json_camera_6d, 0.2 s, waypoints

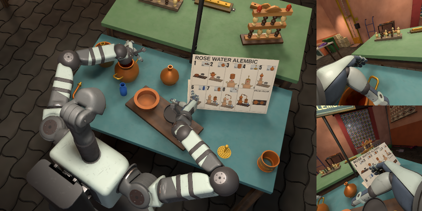R 105 -37 1367, -38 -52 77, 92 -31 24, 81, tips 13 -10 103, 18 89 104, 3 90 105, -11 90 102. L -110 -282 1669, 45 16 88, 44 82 -37, 81, tips 13 19 99, 18 -98 99, 3 -98 100, -11 -99 97. Base. Camera 1427, 1 -53 -85
{"right": {"position": [0.105, -0.037, 1.367], "rotation": [-0.111, -0.797, -0.594, 0.919, -0.310, 0.245], "gripper": 0.081, "thumb": [0.013, -0.010, 0.103], "index": [0.018, 0.089, 0.104], "middle": [0.003, 0.090, 0.105], "ring": [-0.011, 0.090, 0.102]}, "left": {"position": [-0.110, -0.282, 1.669], "rotation": [0.780, -0.553, -0.292, 0.439, 0.817, -0.375], "gripper": 0.081, "thumb": [0.013, 0.019, 0.099], "index": [0.018, -0.098, 0.099], "middle": [0.003, -0.098, 0.100], "ring": [-0.011, -0.099, 0.097]}, "base": [0.000, 0.000, 0.000]}

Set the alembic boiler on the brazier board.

{"right": {"position": [0.105, -0.038, 1.367], "rotation": [-0.112, -0.796, -0.594, 0.919, -0.311, 0.243], "gripper": 0.081, "thumb": [0.013, -0.010, 0.103], "index": [0.018, 0.089, 0.104], "middle": [0.003, 0.090, 0.105], "ring": [-0.011, 0.090, 0.102]}, "left": {"position": [-0.131, -0.273, 1.658], "rotation": [0.774, -0.559, -0.297, 0.441, 0.813, -0.380], "gripper": 0.081, "thumb": [0.014, 0.019, 0.099], "index": [0.018, -0.098, 0.099], "middle": [0.003, -0.098, 0.100], "ring": [-0.011, -0.099, 0.097]}, "base": [0.000, 0.000, 0.000]}
